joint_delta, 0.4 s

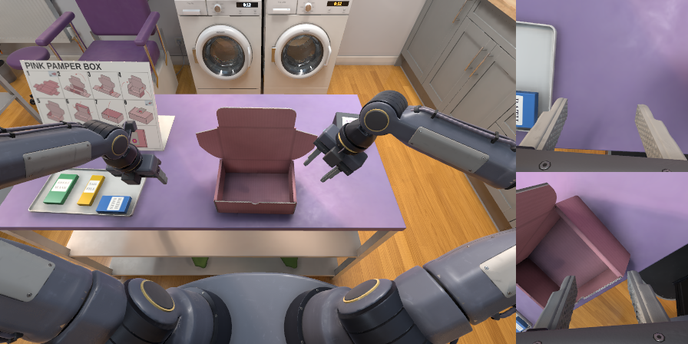R joints 58 45 88 112 -50 69 87, 410 -155 180, 8 36 -93, -63 -71 -33, 50. L joints 46 18 40 116 -44 42 18, 422 308 115, 21 -1 -98, -3 -100 0, 68. Torso joints 489. Base. Head 0 55. Camera 44 0 692, 57 0 -82, 0 -100 0

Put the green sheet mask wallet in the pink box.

R504581480317683552597500 L615583483326543588270500 B500500500 E501499
